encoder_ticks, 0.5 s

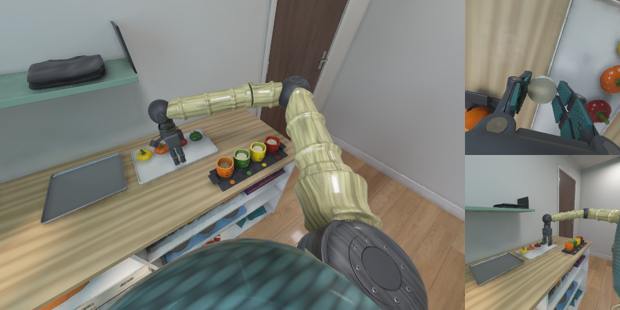R joints 98 37 82 110 -86 -85 -20, 684 -62 918, 1 0 -100, 100 5 1, 50. Torso joints 586. Base. Head -29 45. Camera 121 -40 1437, 61 -34 -71, -49 -87 0
3162,2471,2982,3305,1069,1083,1820,50,586,0,0,2048,1716,2565

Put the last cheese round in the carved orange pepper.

3191,2642,2988,3455,1088,1051,1800,44,588,0,0,2048,1716,2565
